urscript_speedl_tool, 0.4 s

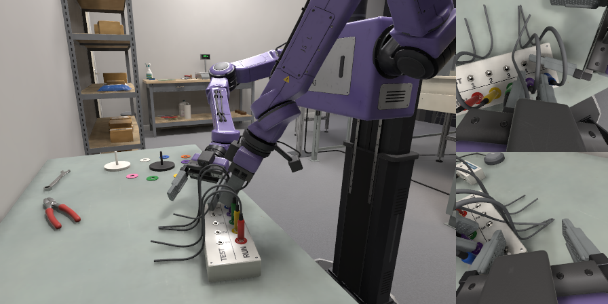R -86 289 604, -37 44 -82, -92 -6 39, 94. L -1 267 567, -43 90 12, 27 0 96, 22. Camera 344, 0 28 96, 100 1 0

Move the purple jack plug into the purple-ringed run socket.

speedl(in_tool([0.000, 0.000, 0.000, 0.00, 0.00, 0.00]), a=5) # right
rq_move(0) # right
speedl(in_tool([0.003, 0.001, -0.082, 0.00, -0.03, 0.00]), a=5) # left
rq_move(196) # left
